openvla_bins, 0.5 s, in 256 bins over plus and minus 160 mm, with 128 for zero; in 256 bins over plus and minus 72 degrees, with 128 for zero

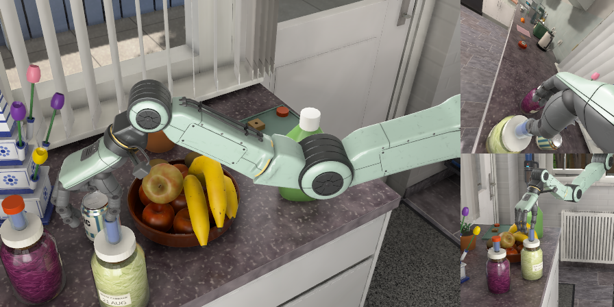R -261 115 989, -2 78 63, -100 3 -7, 46, tips 19 24 148, 31 89 150, 8 89 150, -13 48 80. Base. Camera 993, 2 -78 -63

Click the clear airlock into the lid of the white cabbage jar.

127 127 130 128 128 128 103 128 128 128 128 128 128 128 128 128 128 128 128 128 128 128
